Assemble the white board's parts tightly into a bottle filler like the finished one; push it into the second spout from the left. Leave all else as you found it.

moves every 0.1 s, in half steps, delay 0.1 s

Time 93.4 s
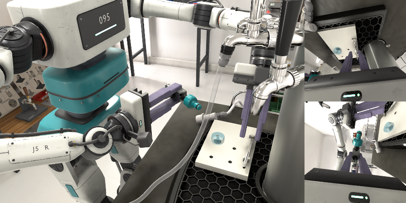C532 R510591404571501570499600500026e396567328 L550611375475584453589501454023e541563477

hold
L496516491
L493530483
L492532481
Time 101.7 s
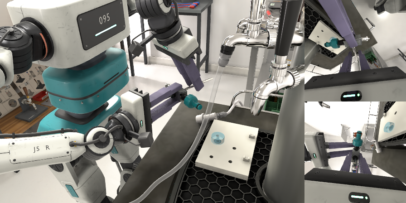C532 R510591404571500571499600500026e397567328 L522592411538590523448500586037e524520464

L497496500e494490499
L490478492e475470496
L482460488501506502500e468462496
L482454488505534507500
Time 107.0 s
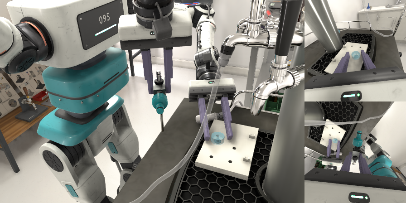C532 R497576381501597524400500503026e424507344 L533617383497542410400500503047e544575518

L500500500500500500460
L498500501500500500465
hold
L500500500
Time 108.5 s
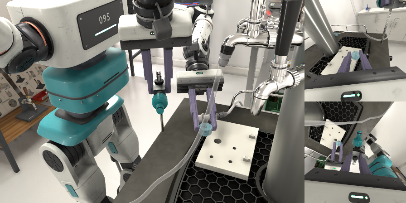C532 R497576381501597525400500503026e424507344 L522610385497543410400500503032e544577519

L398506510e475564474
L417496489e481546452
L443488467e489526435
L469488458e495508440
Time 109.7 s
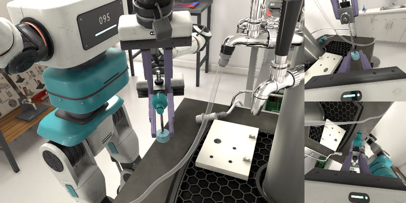C532 R497576381501597524400500503026e424507344 L497607379497543410400501503032e539591503

L501488502
L500488500
L500486500
L500486500
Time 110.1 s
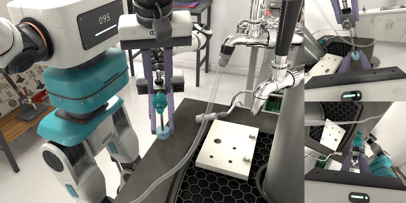C532 R497575381501597525400500503026e424507344 L497605379497543410400501503032e539589502

L500488500
hold
hold
hold
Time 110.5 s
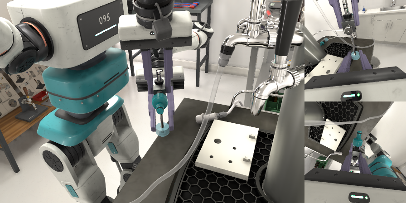C532 R497576381501597525400500503026e424507344 L497603379497543410400501503032e540588501

L498482501
L498462501e508482490
L500444500e511470485
L500436500e512464482
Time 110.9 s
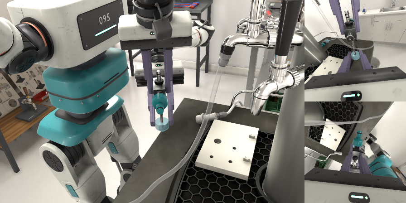C532 R497576381501597525400500503026e424507344 L497597379497543410400501503032e541586500

L499432498e513456481
L497434500e512458482
L498448501e510462486
L498464501e506474491
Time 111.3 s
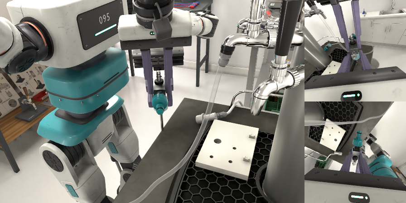C532 R497576381501597524400500503026e424507344 L497583379497543410400501503032e544577496

L500480500
hold
L500502500
L498510501
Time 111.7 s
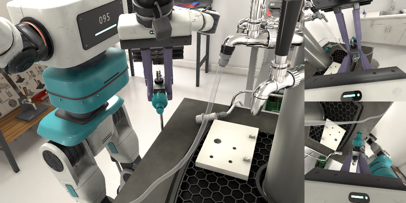C532 R497575381501597525400500503026e424507344 L497580379497543410400501503032e544573495

hold
hold
hold
L500504500502500499511
hold
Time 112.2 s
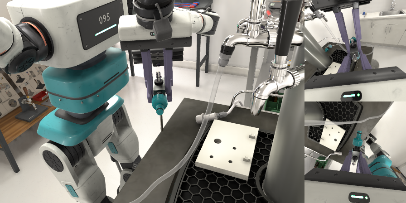C532 R497576381500597525400500503026e424507344 L497581379497543410400501503032e544574495

hold
hold
hold
hold
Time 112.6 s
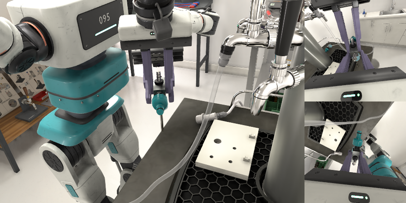C532 R497576380501597524400500503026e424507344 L497582379498543410400501503043e544574495

hold
L501506502
L501512502
L500514500
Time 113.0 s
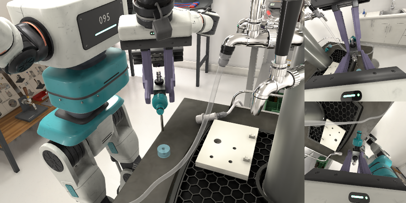C532 R497576380501597524400500503026e424507344 L497582379498543410400501503043e544575495

L500512500
hold
L500502500
hold
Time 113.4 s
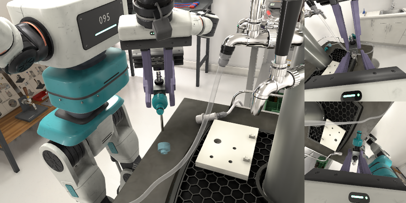C532 R497576381501597524400500503026e424507344 L497584379498543410400501503043e544576496

hold
hold
hold
hold
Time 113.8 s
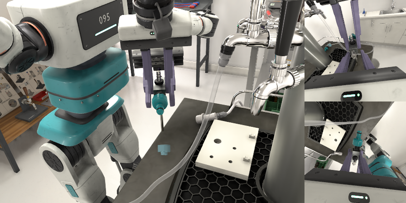C532 R497576381501597524400500503026e424507344 L497585379498543410400501503043e544576496

hold
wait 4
L499516513500500500513
L498536526
L499556537
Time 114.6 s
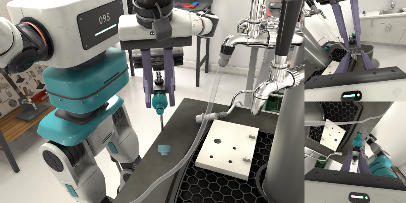C532 R497576380501597525400500503026e424507344 L497586380498543410400502503043e544577497

L498568546
L498578553e479554575
L497582556
L498576553
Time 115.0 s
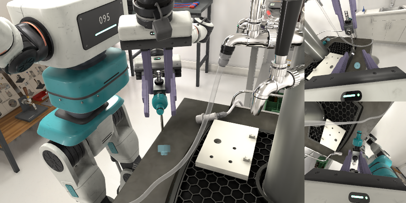C532 R497576380501597525400500503026e424507344 L496600390498543410400501503056e541587510

L498566546
L498554536
L498538526
L499520513
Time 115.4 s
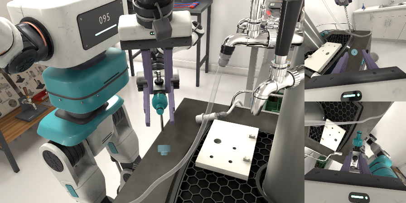C532 R497576381501597525400500503026e424507344 L496615400498543410400501503056e535593525

hold
hold
hold
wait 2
L503500500
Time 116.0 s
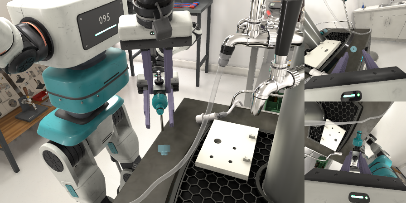C532 R497576381501597524400500503026e424507344 L496618402498543410400501503056e534594528

hold
hold
hold
R487498485 L500500497506494515496
R474496467 L504500495516484533500
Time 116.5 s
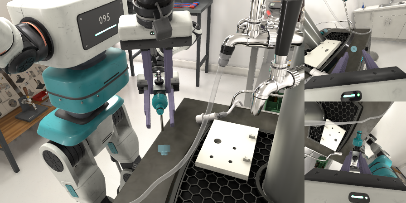C532 R497576381501597524400500503026e424507344 L496618402498543410400501503056e534594528

R460494450e458532471 L506500491525474546500
R453492440e450540467 L508502490530466554500
R452492438 L509502489534458559500
R456492443 L509502489538452561500
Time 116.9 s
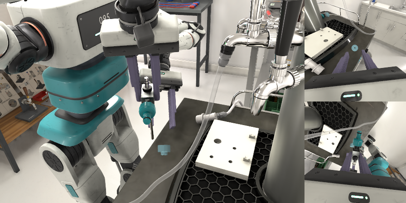C532 R489575370501597525400501503026e415513338 L497618400497557418406470483052e536593519

R465494454 L510502490539446560500
R473494465 L510500490539440556500e494508414
R485498481 L509500492538436551500
L510500493538434547500
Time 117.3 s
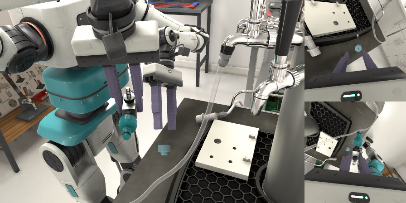C532 R481573360501597525400500503026e406517335 L499618398496577436444445438052e537594502

L511498492539430541500
L511498492539428539500
R500498500 L510498493540426533500e492464425
L510498493538424527500e507432437
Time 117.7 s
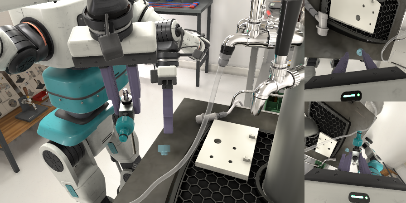C532 R481573359501597524400500503026e406518335 L502618396495591459503459409052e533592483

L510496493538422520500e513410442
L510494493539420517500e508402445
L510494493538418513500e498404448
L511494492538418505500e484412445
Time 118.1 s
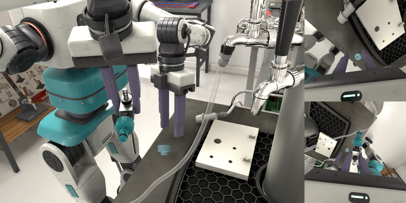C532 R480573359501597524400500503026e406518335 L504617394495599485561491421052e535575470

L511492492538418498500e469422438
L510492493537420494500e461426444
Re500494500 L511492495533426492500e455440446
L509492496529436489500e450456449
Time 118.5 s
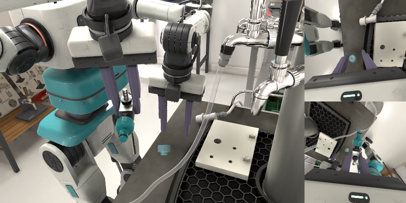C532 R481573359501597525400500503026e406518335 L506616393495599512596508472052e529557457

L507496495524452488500e454474462
L507494495515468490500e466486472
L503498498505484494500
hold
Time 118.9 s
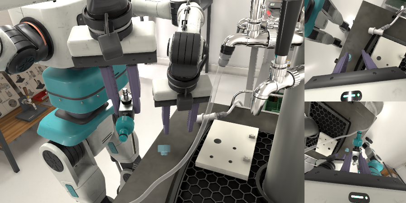C532 R481573359501597524400500503026e406517335 L508614392495596528599502511052e519550447

L500500500500500500500
hold
hold
hold
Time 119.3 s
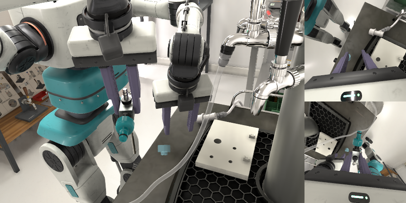C532 R480573359501597525400500503026e406518335 L508614392495596529599501513052e519550447

hold
B500500495
B500500481
B500500465
B500500456
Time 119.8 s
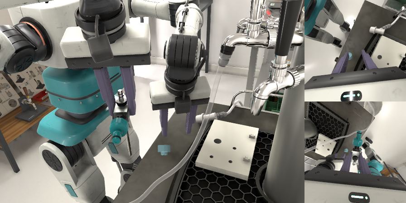C532 R477573358502597524400500507026e403517336 L505614389496596529600501510052e518550445

L499500498 B500500458
B500500472
hold
hold
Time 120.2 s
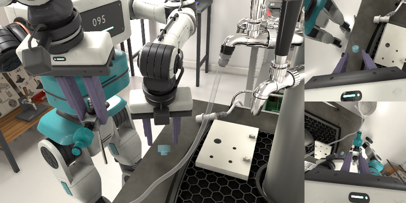C532 R465573353505597524402500518026e388518340 L496614381499596529600501499052e515550435

hold
hold
hold
L500518506501500499500
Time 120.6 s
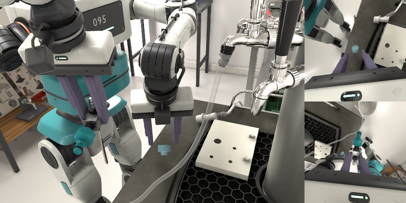C532 R466573353504597524401500517026e389517340 L497614381499596529600501499052e516550435

L501536510501502499500
L501548513501502499500
L499550514503502500500
L500540511
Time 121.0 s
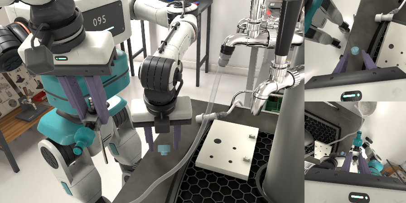C532 R466573353504597524401500517026e388518340 L497622384500595530600500498052e517554435

L501528510
L500516506
hold
hold
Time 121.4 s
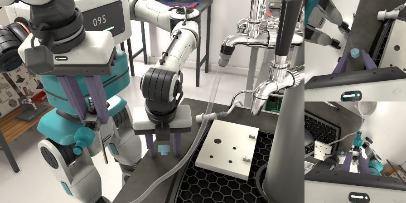C532 R466573353504597524401500517026e388518340 L497628385500595531600500498052e518558436

hold
L500498500500500500460
L500500500500500500460
L500500500500500500460
L500500500500500500460
L500500500500500500490
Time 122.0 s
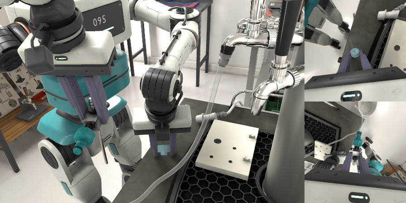C532 R466573353504597524401500517026e388518340 L497628385500595531600500498032e518558436

L500500500500500500490
L500500500500500500490
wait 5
L501484504
L501466507497502500500
L501456507491520505500
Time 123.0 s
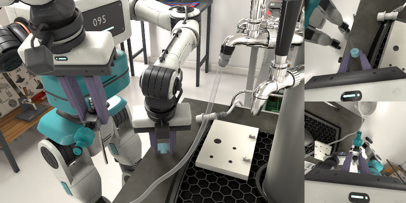C532 R466573353504597524401500517026e388518340 L497625386500595531600500498032e518557436

L501458507484540512500e541472530
L500474503474560516500e555478544
L496494498467574517500
L495502494464582514500
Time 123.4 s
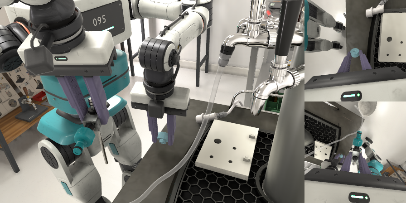C532 R466573353504597524401500517026e388518340 L497618387500599514592505462032e527552443

L495502494463584507500
L496502496462582500500
L496502496461582496500e545508557
L496500493461582490500
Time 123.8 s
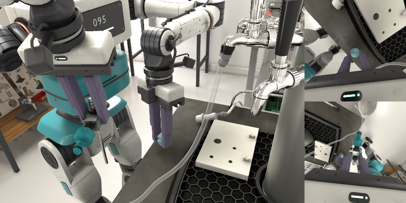C532 R466573353504597524401500517026e388518340 L496619385497599486551489415032e539555455

R503498503 L497498494461580484500
R519500515 L496498496460578477500
R539504530500498500500 L496498496457578472500
R561506545499496501500 L497498497457574466500
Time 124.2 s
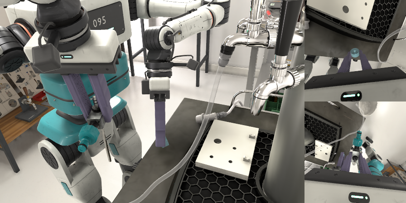C532 R469573355504597524401500517026e390517340 L495618384494591459490458410032e546557468

R574506557499496501500e577466513 L497498497458570460500
R577506559500496500500e581468517 L496496496456568456500
R573506555501496499500e576478517 L496494496457564450500
R558506545501496499500 L497494497455560446500
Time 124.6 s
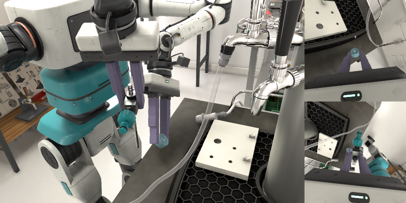C532 R484575368502597524401499514026e406511343 L494618383492575434434447447032e551560480

R541504533 L497494497455556443500
R522500518 L496492498457550439500
L496490493456544438500
L493484471464534449500
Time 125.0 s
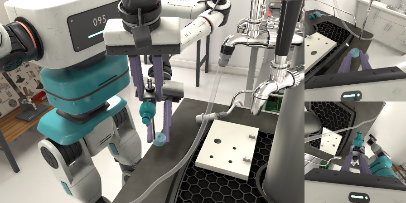C532 R492576374502597524401499512026e416509345 L494616383491554416403476496032e553564490

L492480450474522464500
L493482449487510480500
L496486460
L499490479
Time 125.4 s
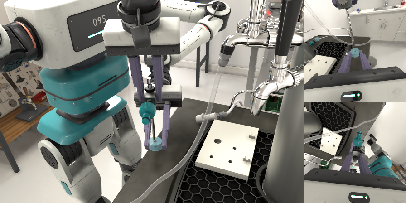C532 R492576373502597524401499512026e416509345 L492613373489542410401500512032e551567486

R501498501
hold
L500500500
hold
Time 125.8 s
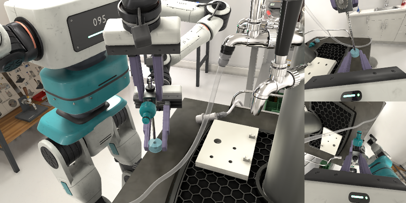C532 R492575374502597524401499512026e416509345 L492612372489542410401500512032e551566484

L498494504
L500488508
L500486506
L499488501
L500488500
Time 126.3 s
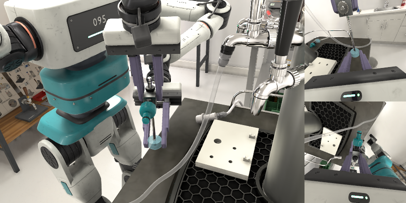C532 R492575374502597524401499512026e416509345 L492610373489542410401500512032e551564484

L500488500
L500488500
L500488500
hold
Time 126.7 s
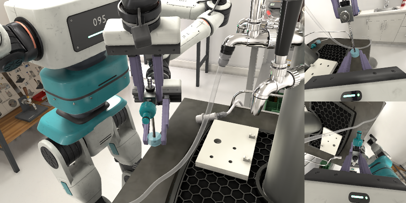C532 R492575373502597524401499512026e416509345 L492607373489542410401500512032e552562484

hold
hold
L500486500
L500468500
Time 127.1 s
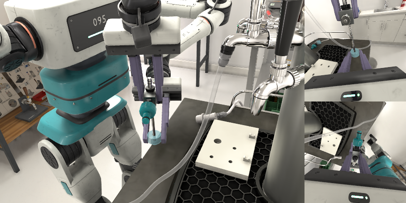C532 R492575373502597524401499512026e416509345 L492606373489542410401500512032e552561484

L500454500
L499446499501500499500
L499442499
L499444501
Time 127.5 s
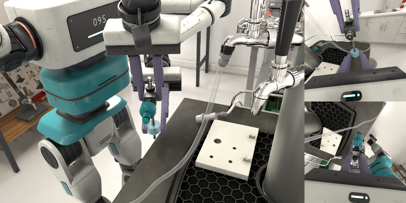C532 R492575373502597524401499512026e416509345 L492597373490542410401500512032e552553484

L500454500
L500466500
L500482500
hold
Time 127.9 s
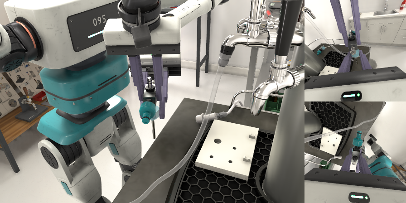C532 R492575374502597524401499512026e416509345 L492587372490543410401500512032e551543485

hold
L500494500499502501500
L500488500500502503500
L500486500
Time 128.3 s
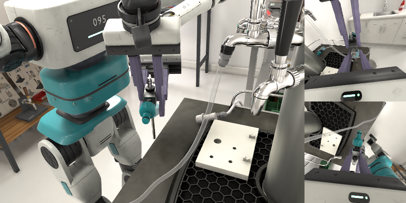C532 R492575374502597524401499512026e416509345 L492586372489542410401500512032e551543485

L499486501
L499486501
L500484500
L500484500
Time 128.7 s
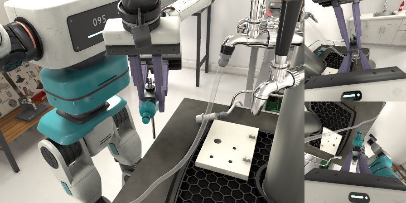C532 R492575374502597524401499512026e416509345 L492583372488543410401499512032e551540486

L500486500
L500484500
L500482500
L500478500
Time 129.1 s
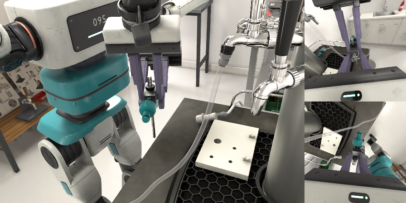C532 R492574374502597524401499512026e416509345 L492581372489544411401499512032e550537486

L500476500
R499512499
L499484501
L499492501
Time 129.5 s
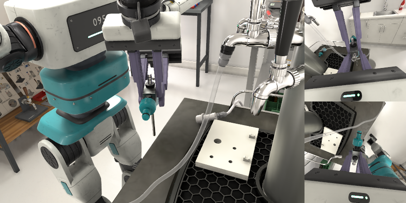C532 R492573373502597525401499512026e416508346 L492579372489545411401499512032e550534486

L499500501
L499506501
L500508503
hold
